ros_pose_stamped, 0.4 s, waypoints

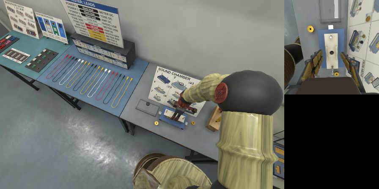R 428 229 99, 0 0 -100, 97 23 0, 68. Base. Camera 27 234 987, 38 29 -88, 61 -79 0
pose: {position: {x: 0.4282, y: 0.2290, z: 0.0986}, orientation: {x: -0.619, y: -0.785, z: 0.000, w: 0.002}}
gripper: {position: 0.0680}
base: {forward: 0.0000, left: 0.0000, turn_left: 0.000}

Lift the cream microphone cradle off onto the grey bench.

pose: {position: {x: 0.4285, y: 0.2299, z: 0.0721}, orientation: {x: -0.620, y: -0.785, z: 0.000, w: 0.002}}
